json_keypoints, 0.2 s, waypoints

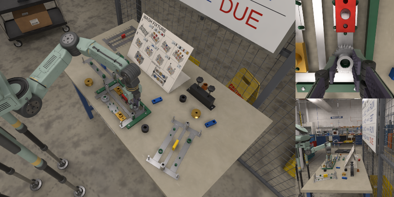R 664 -250 47, 0 0 -100, 100 -1 0, 26. Base. Camera 325 -774 958, 37 45 -81, 76 -64 0
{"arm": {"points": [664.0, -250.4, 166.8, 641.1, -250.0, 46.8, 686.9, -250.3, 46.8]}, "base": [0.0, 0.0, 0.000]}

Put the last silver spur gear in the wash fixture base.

{"arm": {"points": [663.1, -249.8, 162.3, 644.3, -249.4, 42.2, 682.2, -249.6, 42.3]}, "base": [0.0, -0.1, 0.000]}
